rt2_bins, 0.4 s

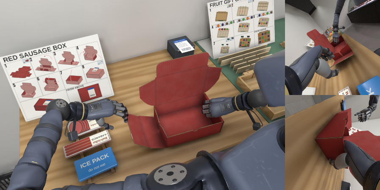R 445 -144 22, 61 0 -79, 4 100 3, 5, tips 13 38 124, 21 58 124, 4 58 125, -13 59 121, -28 58 110. L 452 262 142, 0 -40 -92, 1 92 -40, 45, tips 15 -17 124, 21 -77 125, 4 -77 125, -13 -79 122, -28 -81 109. Base. Camera -54 317 832, 65 -20 -74, -34 -94 -4

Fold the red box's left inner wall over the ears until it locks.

0 128 128 128 128 128 128 255 127 128 128 128 128 128 128 128 128 128 128 128 128 128 128 129 138 108 126 129 119 129 128 127 128 128 127 128 128 128 128 128 128 128 128 128 128 128 128 128
